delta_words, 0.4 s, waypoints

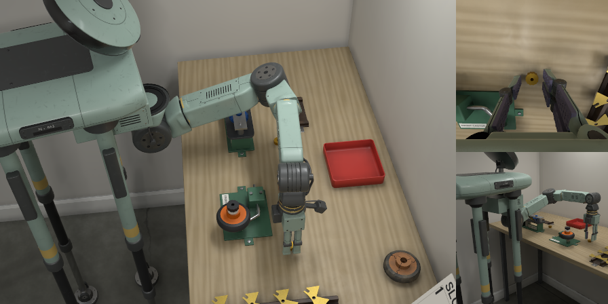R 104 1302 920, 0 100 0, 11 0 -99, 40. Base. Camera 1337, -3 72 69, 100 4 0

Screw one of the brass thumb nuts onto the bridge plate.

R right 1 down 14 away 1 tipaway 0 B500500500
